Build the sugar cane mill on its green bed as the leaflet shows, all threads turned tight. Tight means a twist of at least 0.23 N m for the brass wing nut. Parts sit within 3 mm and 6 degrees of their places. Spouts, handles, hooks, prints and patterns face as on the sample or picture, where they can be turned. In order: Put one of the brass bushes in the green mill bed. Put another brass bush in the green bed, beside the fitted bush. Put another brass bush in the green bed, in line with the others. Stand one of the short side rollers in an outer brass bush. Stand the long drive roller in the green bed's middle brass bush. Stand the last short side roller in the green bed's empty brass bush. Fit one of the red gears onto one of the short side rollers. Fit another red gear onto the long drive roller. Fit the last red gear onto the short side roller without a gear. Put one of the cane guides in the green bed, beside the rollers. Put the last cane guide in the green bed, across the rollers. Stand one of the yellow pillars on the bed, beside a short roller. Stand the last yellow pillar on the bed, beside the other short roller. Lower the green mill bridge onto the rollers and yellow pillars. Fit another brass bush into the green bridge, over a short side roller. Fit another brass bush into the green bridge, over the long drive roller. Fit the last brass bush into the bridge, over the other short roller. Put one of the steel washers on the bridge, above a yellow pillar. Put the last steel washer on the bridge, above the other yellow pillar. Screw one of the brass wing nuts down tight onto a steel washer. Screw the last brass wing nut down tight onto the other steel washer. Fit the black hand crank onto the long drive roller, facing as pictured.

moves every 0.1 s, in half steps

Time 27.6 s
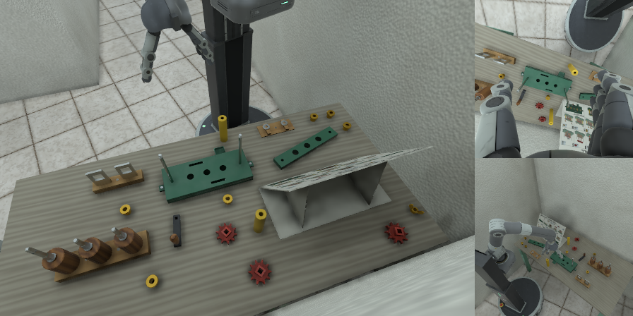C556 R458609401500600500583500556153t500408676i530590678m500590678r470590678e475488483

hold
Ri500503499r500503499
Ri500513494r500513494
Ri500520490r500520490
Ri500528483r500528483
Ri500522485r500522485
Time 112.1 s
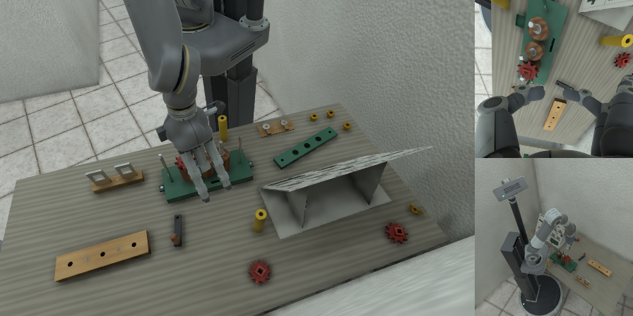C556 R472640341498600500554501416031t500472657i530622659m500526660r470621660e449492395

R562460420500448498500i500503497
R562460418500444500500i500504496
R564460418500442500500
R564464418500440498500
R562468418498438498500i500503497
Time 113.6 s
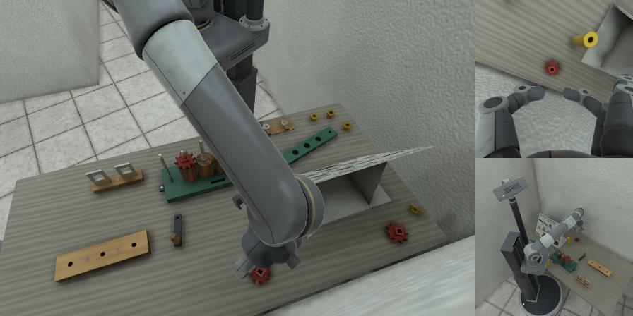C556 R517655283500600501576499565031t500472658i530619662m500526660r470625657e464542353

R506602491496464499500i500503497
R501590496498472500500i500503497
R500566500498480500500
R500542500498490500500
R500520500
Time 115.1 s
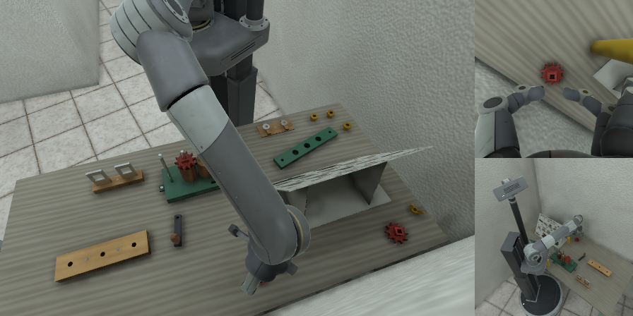C556 R518678281499600500559500581031t500472658i530624658m500526660r470625657e467558348

R505546493500498498500
R501560494
R496552499498496500500
R493534503498496500500
R491528506e491522496
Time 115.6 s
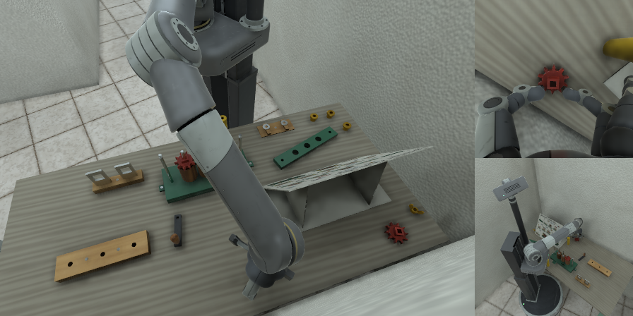C556 R518691280500600500556500583031t500472658i530624657m500526660r470625657e469568347

R491528502
R498526502
R500522502t500504500m500496500
R500512502t500512500m500488500
R500506500t500504501m500495501
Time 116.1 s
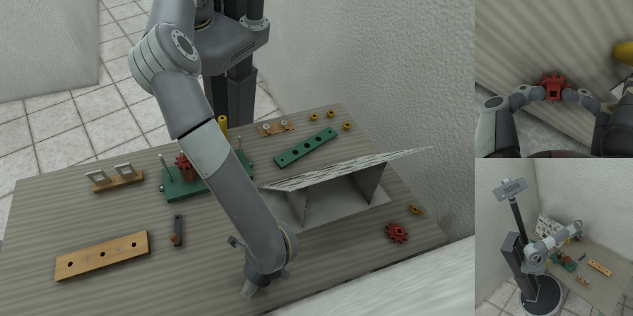C556 R517697281500600500556500583027t500474657i530624657m500524659r470625657e469572347

Rt500502499i500497502m500497498r500498501
Rt500503497i500493506m500492495r500495505
Rt500506496i500492506m500488493r500493506
Ri500492506r500492506
R502500502t500508498i500492506m500487495r500492506
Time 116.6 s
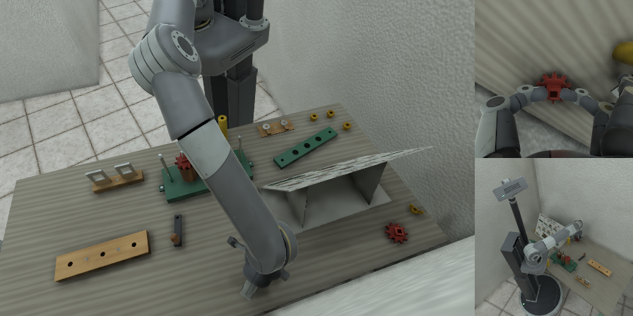C556 R517697280500600499556500583019t500478656i530616663m500520658r470618663e469572347

R502490502i500492505r500492506
R502472502500502500500t500508497i500492505r500492505
R498448502500512500500t500509496i500492505m500486493r500492505
R496428501500524500500t500510496i500493504m500485493r500492505
R495410507500536500500i500493504r500492505
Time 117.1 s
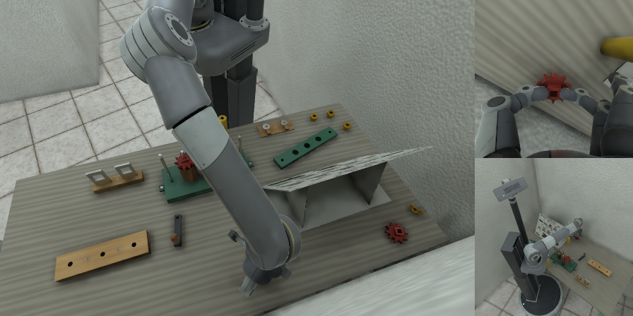C556 R517690281500600499561500579018t500478657i530606670m500520659r470607670e467564347

R496398511500544500500t500509496i500493504r500492504
R491396517500552498500
R487400524502556498500i500494503r500496502e476420522
R482408529502558500500r500496502
R481414535502560500500
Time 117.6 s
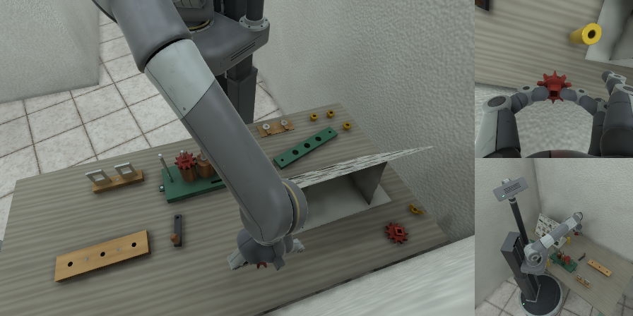C556 R515663285501600499590500543018t500479657i530597675m500520660r470597675e461540353

R478422543502560500500
R475430548502560500500
R470440551500562500500
R469448557500562500500
R466456563502560500500
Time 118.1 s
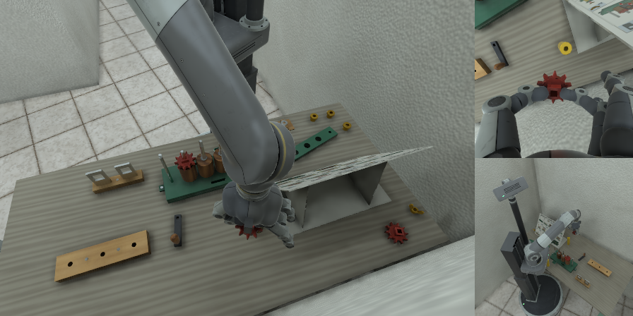C556 R507643300500600498598500479018t500479657i530595676m500520660r470595677e457518366

R466464565502560500500
R461472568502560500500
R461480570502560500500
R462486572502560500500
R460490574502560500500e494456552
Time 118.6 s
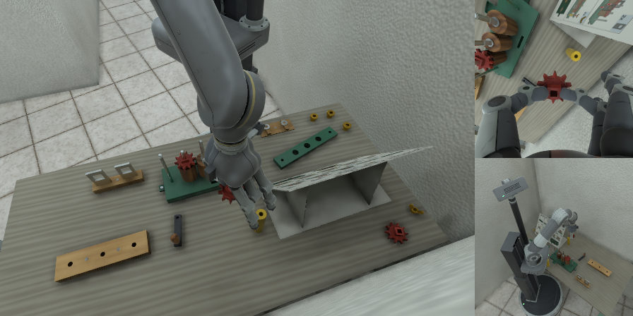C556 R497636319499600498570500429018t500479657i530595676m500520660r470595677e455502381

R457494578502560500500e494458554
R456496581502560500500
R456496583500560500500
R453496587500558500500
R451498589502554500500
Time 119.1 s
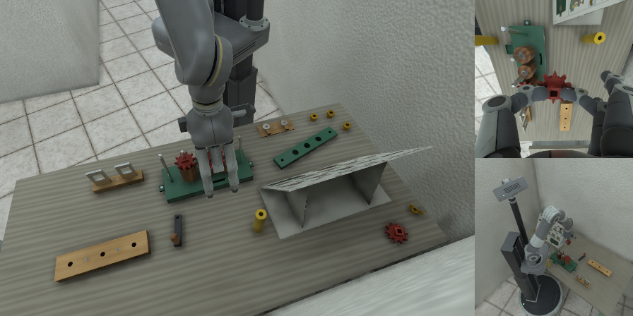C556 R484635341499600499520499402018t500479657i530595676m500520660r470595677e456490398

R451500589502550500500
R457504578502540500500
R466506565502530500500
R478512543502518500500
R488516522502510500500
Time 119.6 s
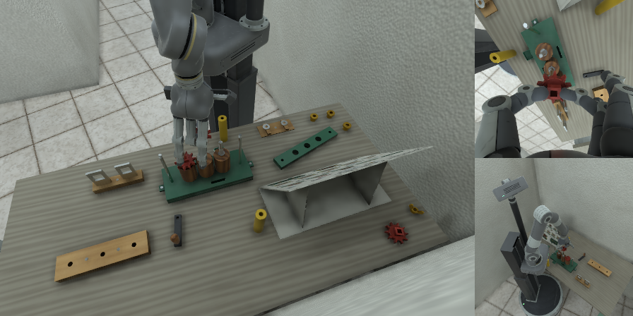C556 R474636360499600500486500401018t500479657i530595676m500520660r470595677e457484410

R497510508
R500502502
hold
hold
hold
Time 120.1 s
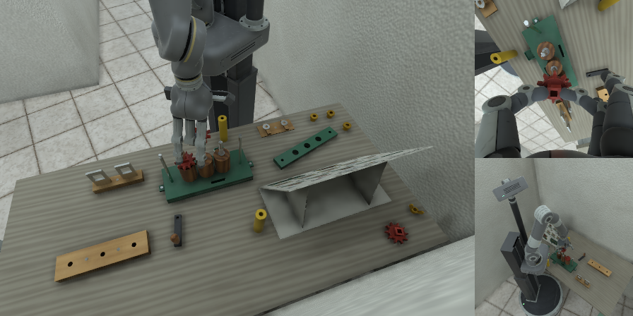C556 R473639362498600501483500401018t500479657i530595676m500520660r470595677e457485409

hold
hold
R502508500500498500500
R502518500
R500520500
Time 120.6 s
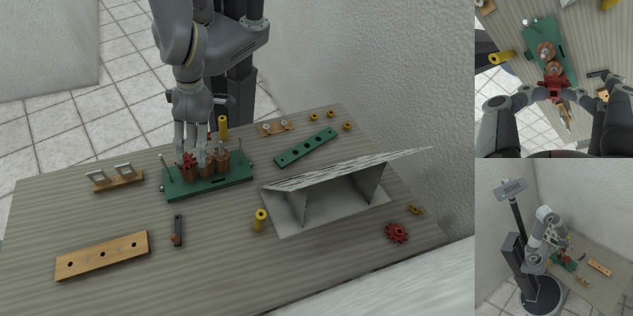C556 R474641362498600501484501401018t500479657i530595676m500520660r470595677e457486407

R500518500
R500516502
R500518500
R500520500
R500520500
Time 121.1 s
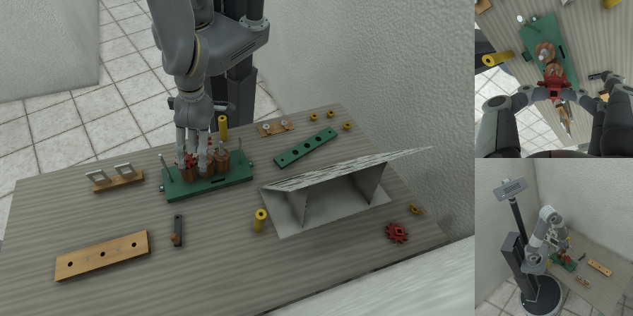C556 R473646362498600501484501401018t500479657i530595676m500520660r470595677e457488401

R500518502500498502500
R500514502500496502500
R500512500500486500500
R500512500500472500500
R500514500500456500500
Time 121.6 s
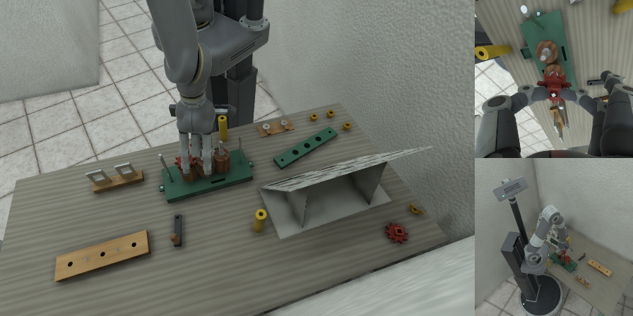C556 R473651362498600501500501400018t500479657i530595676m500520660r470595677e457491396

R500514502500444500500
R498514502500440500500
R498514502500440500500
R500514500498448500500
R500514500498458500500
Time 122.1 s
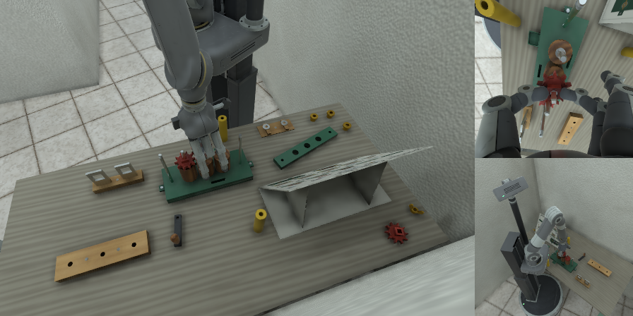C556 R473656362498600499551500414018t500479657i530595676m500520660r470595677e455494391

R500514500500474500500
R500512500500488500500
R500514500
R500516502
R500522500
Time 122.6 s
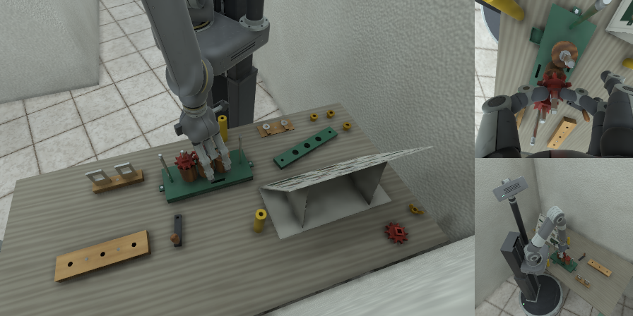C556 R473661362498600499559500419018t500479657i530595676m500520660r470595677e457497387

R500526500
R500522500
R500514500
R500506502
hold
